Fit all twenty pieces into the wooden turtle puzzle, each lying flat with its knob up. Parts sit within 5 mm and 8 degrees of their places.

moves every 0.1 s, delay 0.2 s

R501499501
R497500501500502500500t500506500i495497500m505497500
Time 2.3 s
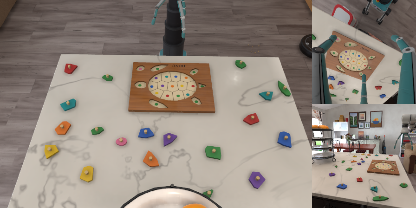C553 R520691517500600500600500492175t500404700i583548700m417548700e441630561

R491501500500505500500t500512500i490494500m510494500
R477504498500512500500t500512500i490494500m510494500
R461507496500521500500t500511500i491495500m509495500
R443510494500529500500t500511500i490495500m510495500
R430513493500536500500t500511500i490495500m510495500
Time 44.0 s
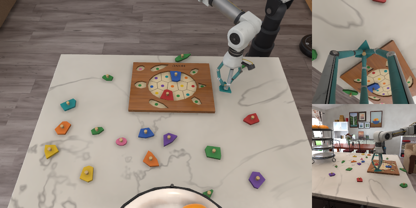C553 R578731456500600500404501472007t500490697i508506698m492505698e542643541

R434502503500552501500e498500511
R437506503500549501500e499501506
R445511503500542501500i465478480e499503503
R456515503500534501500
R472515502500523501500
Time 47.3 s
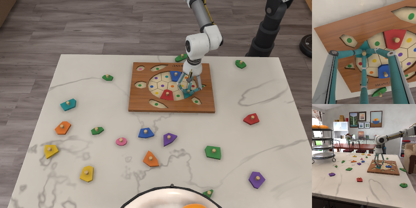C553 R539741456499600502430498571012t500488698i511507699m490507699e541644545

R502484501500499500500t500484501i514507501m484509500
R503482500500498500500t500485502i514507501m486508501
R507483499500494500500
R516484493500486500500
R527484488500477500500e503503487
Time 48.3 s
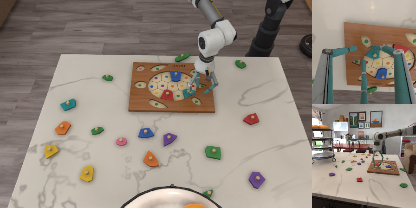C553 R552732450498600502407498537049t500469700i527515699m473516700e542644541

R561499470500446499500
R561499470500446499500
R561499470500446499500
R561498470500446499500
R560499470500447499500
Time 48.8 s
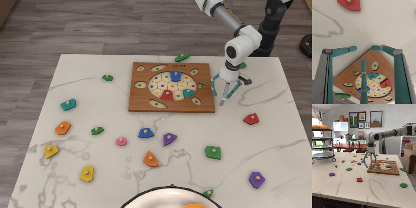C553 R576732437499600500407499464049t500469700i527515699m473516700e547645526

R559501471500447499500
R557505473500450499500
R549510477500456499500
R540513482500465499500
R526514488499477500500
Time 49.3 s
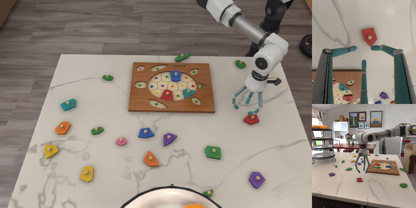C553 R600733425500600500454500411049t500469700i527515699m473516700e557646508

R515511494499487500500
R506507499499494500500
hold
R501500501
hold
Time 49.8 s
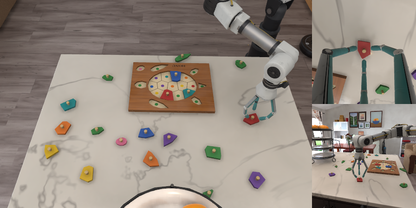C553 R609738421500600500480500402049t500469700i527515699m473516700e564648500

hold
R500504502t500506500i495498500m505497500
R499509502t500512500i491495500m510494500
R499513502t500513500i490494500m511494500
R500511502t500513500i490494500m511494500
R500508502t500506500i490494500m509494500
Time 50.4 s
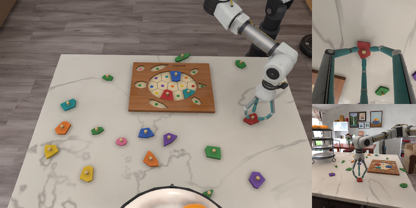C553 R609740421500600500480500402034t500478700i521512699m480512700e564648500

Rt500506500i496498500m505497500
Ri496498500m503498500
Rt500507498i495497498m506496497
Rt500510496i488493495m513492494
R500497502t500511496i487492495m514492494
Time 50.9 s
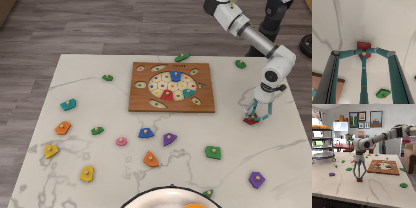C553 R608743421500600500480500402012t500488700i511507700m489506700e564649500

R500490502t500509496i489493495m512493495
R499481503500501500500t500510497i487493495m513492495
R494470507500506499500
R487464512500513499500t500512496i484491493m516490493
R474467522500525499500i485491493
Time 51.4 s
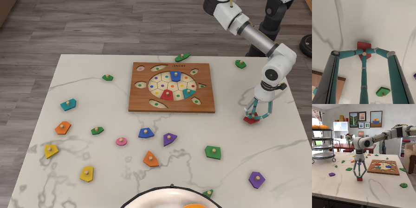C553 R608740421500600500480500402009t500490699i510506699m491506699e564648500

R462476531500536498500t500510496i486492494m514491494
R451486539500545498500i487493495m513492495e467495549
R445493544499551497500
R443496546499554498500i486492494m515491493
R442498547498556498500t500511496i485491494m516491493e471498563
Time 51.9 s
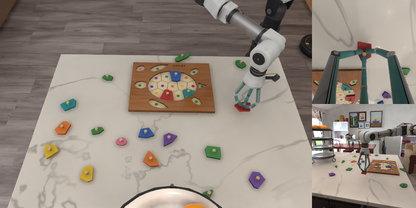C553 R595731431502600499442500419008t500490699i510506699m491506699e555646512

R443498548498556498500m517490493e476499563
R443499548498556498500t500512496i484491493e480500563
R443500548498556499500e484500562
R443500548498556500500e488498561
R444502546498555500500e491499558
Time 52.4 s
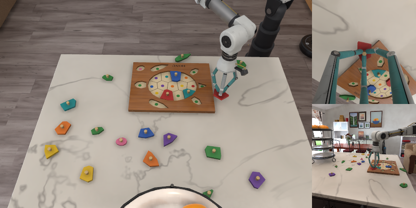C553 R571730448502600494402501483008t500490699i510506699m491505699e543644538

R447506544498552500500e495499550
R455510538498545501500e497500541
R464514531499536501500
R477513520499524501500
R487511512500514501500t500511496i485491494m516491493
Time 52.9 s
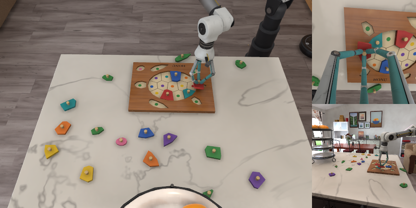C553 R549733465497600491414502551008t500490699i510506699m491505699e539644561

R494507505500507501500
hold
hold
hold
hold
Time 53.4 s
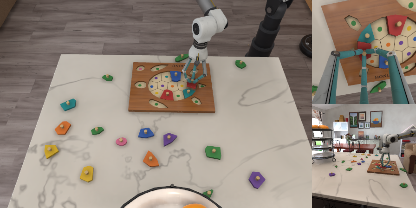C553 R544737469495599491425502566008t500490699i510506699m491506699e539644566

hold
hold
R503499499
hold
hold
Ri484491493m517492493
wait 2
R502500501500499500500
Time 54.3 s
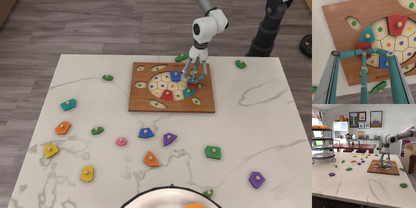C553 R544737469495599491425502566008t500490699i510506699m491506699e539644565

R502502501500498501500
R502504501501497501500
R502505500501497501500
R502505500
R502503502
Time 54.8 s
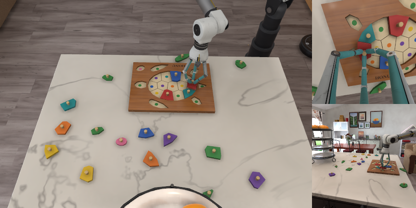C553 R545738469494599492423501564008t500490699i510506699m491506699e539643565

R503501503
R503501503501500499500
R502501501503500498500
R501503499505500498500
R500503498506500497500
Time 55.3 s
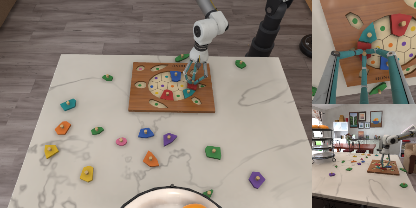C553 R545739470494600493422500563008t500490699i510506699m491506699e539643564

R500504498506500497500
R500504498505500497500
Ri483491493m517490493
hold
hold
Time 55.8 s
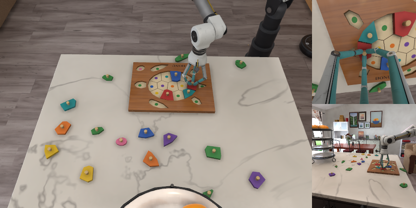C553 R545741469498600500422499563008t500490699i510506699m491506699e539643559

hold
R501499500t500506498i491495497m509495497
Rt500501500i500500501m500500501
Rt500499500i501500500m499500500
Rt500498500i501501500m499501500
R501499500t500498500i502501499m499501499
R501497500t500497500m498501500
R501490500t500491500i507504500m492504500
R501482501t500486500i512506500m488506500
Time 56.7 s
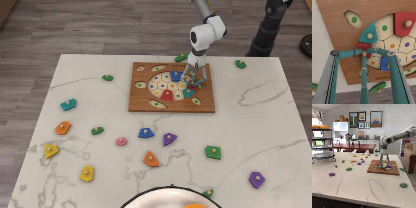C553 R545742469499600501422498563013t500488699i512508699m489507699e539643558

R501470501500500499500t500484501i514507501m486507500e500500503
R501461501500500498500e500500504
R500461501e500500503
R500467501e500500501
R501479501
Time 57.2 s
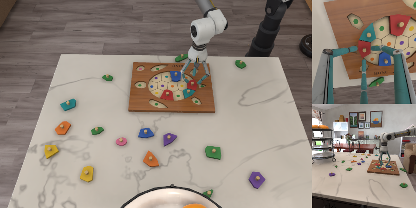C553 R545732469500600501422500563049t500469700i527515700m473515699e539643560

hold
R501496501500500500500
R501498500
hold
hold
B502500498
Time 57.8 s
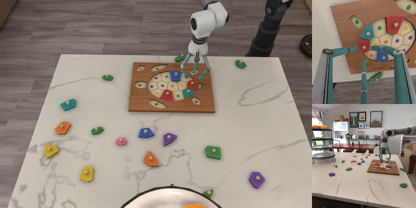C553 R545726469501600501422500563050t500469700i527516700m473516699e539643561

B509502494
B519504487
B529506479
B538508473
B547509467
B554510462
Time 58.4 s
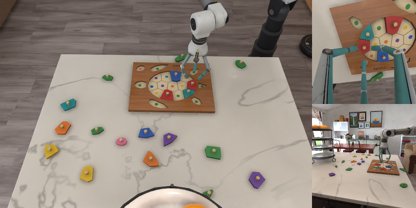C553 R545726468501600500425500566050t500469700i527516700m473516699e542643561

B560511457
B564511454
B568511452
B569512451
B569512451
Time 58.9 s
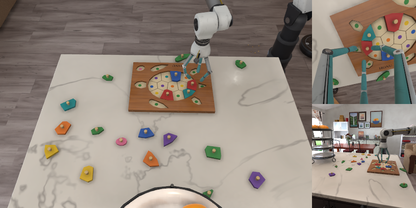C553 R547726466501600500435500576050t500469700i527516700m473516699e558643558

B567512453
B564511455
B559511458
B553510462
B546509467
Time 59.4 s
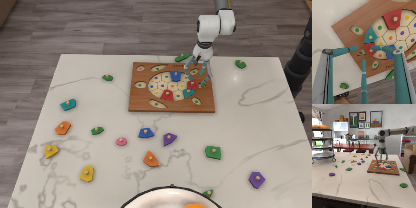C553 R549726462501600500449500586050t500469700i527516700m473516699e576643550

B537507474
B528505480
B518503487
B509502494
B508500499
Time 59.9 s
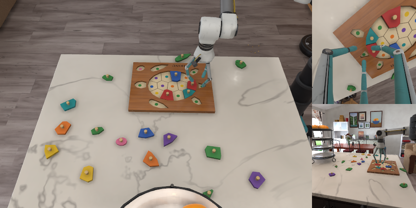C553 R550726459501600500459500591050t500469700i527516700m473516699e586643544

B518497500
B533495499
B546494497
B555492497
B560491497
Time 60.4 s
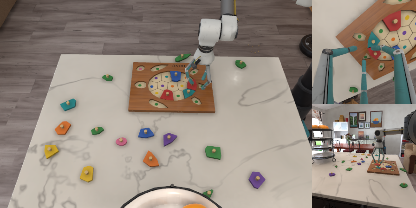C553 R550725453501600500460501592050t500469700i527516700m473516699e587643537

B559492497
B554493497
B545494498
B533496499
B517498500
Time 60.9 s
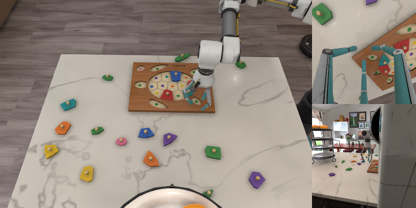C553 R547726427501600500461500592050t500469700i527516700m473516699e585643509

hold
hold
hold
hold
hold
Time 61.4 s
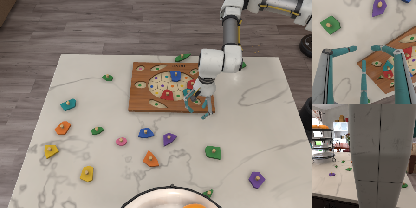C553 R546726416501600500461500592050t500469700i527516700m473516699e585643500

hold
hold
hold
R502499499500499500500
R504499492500495500500
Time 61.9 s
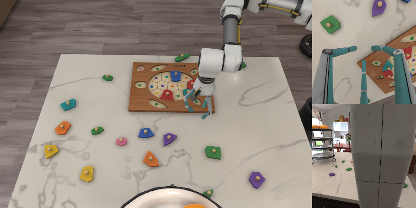C553 R546726416501600500461500592050t500469700i527516700m473516699e585643500

R508499482500488500500
R514498463500477500500
R520500447500466501500e483504459
R525505434500458501500
R527512430500454501500
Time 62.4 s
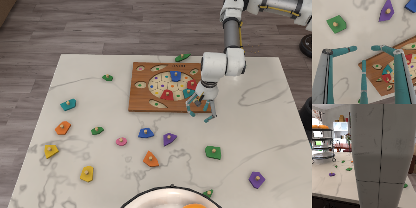C553 R549726409501600500448500585050t500469700i527516700m473516699e583643497

R526521433500456500500
R523528442500462500500
R517529459499473500500
R511525476499484500500
R506515490
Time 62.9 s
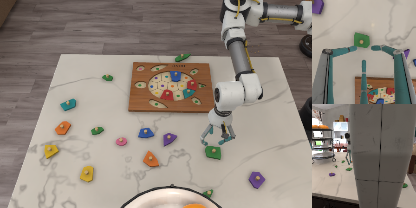C553 R558733384500600501409500542050t500469700i527516700m473516699e577643475

R503506497499497500500
R502501500
hold
hold
hold
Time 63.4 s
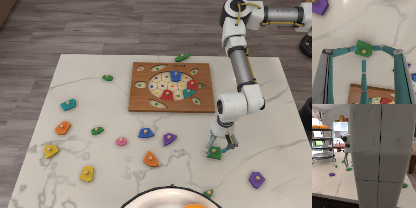C553 R560738379500600500406500533050t500469700i527516700m473516699e576644468

hold
R501498502
R501498503
hold
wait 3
R502505501t500507500i495497500m505497500
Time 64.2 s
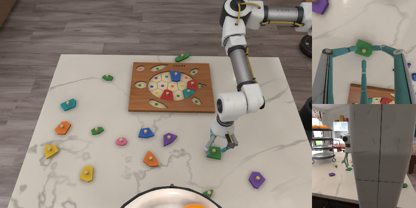C553 R560738380500600500406500533050t500469700i527516700m473516699e576644469

R502511501t500512500i490494500m510495500e499504496
R502514501t500513500i489494500m510494500
R501512501t500513500i489494500m510494500
R501508501t500506500i490495500m510494500
Rt500506500i495497500m504498500
Ri496498500m504498500
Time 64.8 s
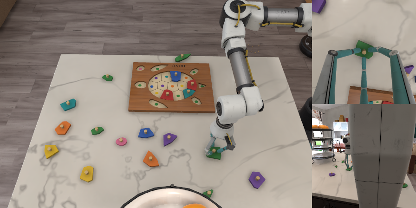C553 R560742380500600500406500533023t500484700i516509700m483509700e576644468

Rt500509497i492495496m507496497
Rt500510496i488493495m511494495
R501498501t500506498i493495497m507496497
R501490501i493495497
R501481503500501501500t500506498i492494497m508495497
